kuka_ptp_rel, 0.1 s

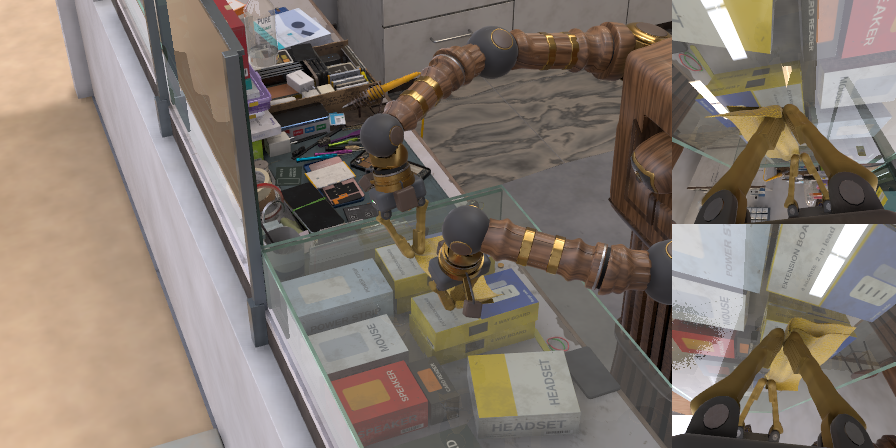R joints 107 5 58 44 -36 -78 -64, 595 -39 160, -12 33 -94, -99 -6 10, 2. L joints 91 22 100 60 -77 -90 -47, 586 107 161, -7 -35 -94, 99 6 -10, 1. Torso joints 319. Camera 1175 1350 1365, -24 -76 -61, -94 34 -5

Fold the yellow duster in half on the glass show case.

R: PTP_REL {A1 3.08, A2 2.22, A3 -0.32, A4 5.95, A5 -1.32, A6 4.35, A7 1.69}
R: GRIP(0.0)
L: PTP_REL {A1 1.05, A2 1.22, A3 0.35, A4 3.61, A5 -1.70, A6 0.93, A7 1.88}
L: GRIP(0.0)
